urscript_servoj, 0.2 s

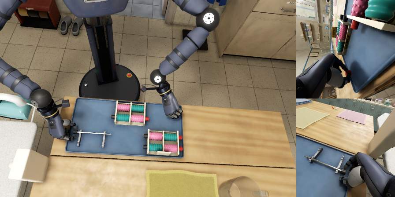R joints 40 57 -69 99 37 -42 85, 531 -244 27, 0 45 -89, 93 -34 -17, 15, tips 15 25 125, 15 68 126, 6 43 74, -10 40 66, -21 39 60. L joints 74 34 -121 94 11 -70 67, 579 251 31, 24 63 -74, -94 34 -1, 5, tips 15 -32 124, 16 -59 125, 7 -44 72, -10 -40 64, -21 -39 58. Torso joints 827. Camera 856 -84 937, -39 22 -89, 31 95 10
servoj([0.6898, 0.9881, -1.2098, 1.7240, 0.6544, -0.7326, 1.4833]) # right
rq_move(214) # right
set_thumb([0.015, 0.025, 0.125]) # right
set_index([0.015, 0.068, 0.126]) # right
set_middle([0.006, 0.043, 0.074]) # right
set_ring([-0.010, 0.040, 0.066]) # right
set_little([-0.021, 0.039, 0.060]) # right
servoj([1.2959, 0.5943, -2.1186, 1.6388, 0.1842, -1.2245, 1.1723]) # left
rq_move(242) # left
set_thumb([0.015, -0.032, 0.124]) # left
set_index([0.016, -0.059, 0.125]) # left
set_middle([0.007, -0.044, 0.072]) # left
set_ring([-0.010, -0.040, 0.064]) # left
set_little([-0.021, -0.039, 0.058]) # left
set_torso([0.827])

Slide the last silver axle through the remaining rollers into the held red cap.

servoj([0.6881, 0.9900, -1.2085, 1.7279, 0.6509, -0.7340, 1.4865]) # right
set_middle([0.006, 0.043, 0.075]) # right
servoj([1.3009, 0.6797, -2.0749, 1.7036, 0.1775, -1.0890, 1.2121]) # left
rq_move(255) # left
set_thumb([0.016, -0.048, 0.119]) # left
set_index([0.018, -0.046, 0.120]) # left
set_middle([0.007, -0.044, 0.069]) # left
set_ring([-0.010, -0.040, 0.061]) # left
set_little([-0.020, -0.039, 0.056]) # left
